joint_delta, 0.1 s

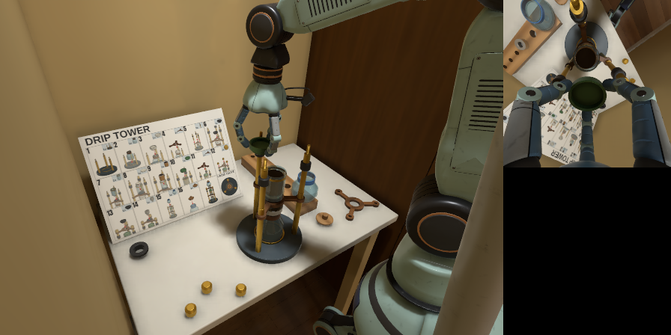R joints -5 -7 112 0 65 -87, 351 32 313, 1 1 -100, -4 100 1, 52, tips 0 -34 146, 30 17 146, -29 17 147. Torso joints 217. Base. Camera 15 539 659, 48 -67 -56, -80 -60 4

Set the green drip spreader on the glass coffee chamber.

R532480581503446417486t500511497i486492496m514492495 B500500500
